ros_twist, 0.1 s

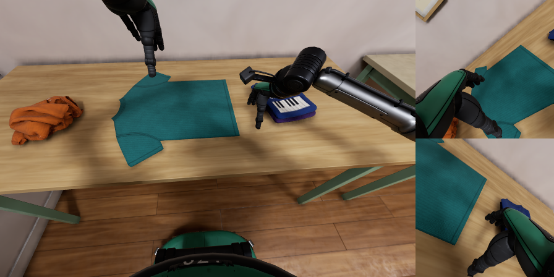R 502 -189 101, -7 6 -100, 100 -6 -7, 96, tips 15 -12 123, 21 106 124, 4 106 125, -13 107 122, -28 104 102. L 507 88 287, 0 0 -100, -100 0 0, 96, tips 15 12 123, 21 -106 124, 4 -106 125, -13 -107 122, -28 -104 102. Base. Camera 144 -5 462, 59 -5 -81, -7 -100 1

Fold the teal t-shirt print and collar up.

right_twist: {linear: {x: 0.005, y: 0.145, z: -0.034}, angular: {x: -0.19, y: -0.10, z: 0.11}}
right_gripper: {position: 0.096}
right_thumb: {thumb_x: 0.000, thumb_y: 0.000, thumb_z: 0.000}
right_index: {index_x: 0.000, index_y: 0.000, index_z: 0.000}
right_middle: {middle_x: 0.000, middle_y: 0.000, middle_z: 0.000}
right_ring: {ring_x: 0.000, ring_y: 0.000, ring_z: 0.000}
right_little: {little_x: 0.000, little_y: 0.000, little_z: 0.000}
left_twist: {linear: {x: 0.000, y: 0.000, z: 0.000}, angular: {x: 0.00, y: 0.00, z: 0.00}}
left_gripper: {position: 0.096}
left_thumb: {thumb_x: 0.000, thumb_y: 0.000, thumb_z: 0.000}
left_index: {index_x: 0.000, index_y: 0.000, index_z: 0.000}
left_middle: {middle_x: 0.000, middle_y: 0.000, middle_z: 0.000}
left_ring: {ring_x: 0.000, ring_y: 0.000, ring_z: 0.000}
left_little: {little_x: 0.000, little_y: 0.000, little_z: 0.000}
cmd_vel: {linear: {x: 0.000, y: 0.000}, angular: {z: 0.00}}
